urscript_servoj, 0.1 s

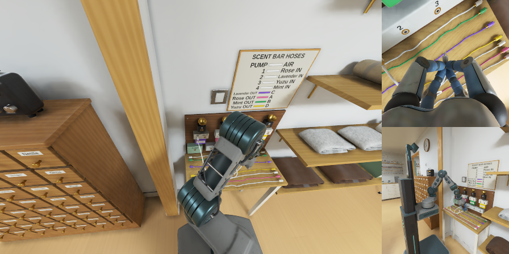R joints -41 97 27 121 -7 8 115, 462 -233 98, 32 -27 -91, -94 -23 -27, 7, tips 0 -14 155, 15 0 156, 0 12 158, -9 0 158. Torso joints 549. Base. Camera 23 154 809, 75 -8 -66, -11 -99 0
servoj([-0.7087, 1.6890, 0.4678, 2.1198, -0.1184, 0.1310, 2.0108])
rq_move(244)
set_thumb([0.000, -0.014, 0.155])
set_index([0.015, 0.000, 0.156])
set_middle([0.000, 0.012, 0.158])
set_ring([-0.009, 0.000, 0.158])
set_torso([0.549])
set_base([0.000, 0.000, 0.0000])

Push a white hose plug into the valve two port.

servoj([-0.7056, 1.6988, 0.4657, 2.1252, -0.1636, 0.1424, 1.8413])
rq_move(255)
set_thumb([0.000, 0.012, 0.137])
set_index([-0.025, 0.000, 0.123])
set_middle([0.000, -0.034, 0.118])
set_ring([0.034, 0.000, 0.117])
set_base([0.000, 0.000, 0.0001])
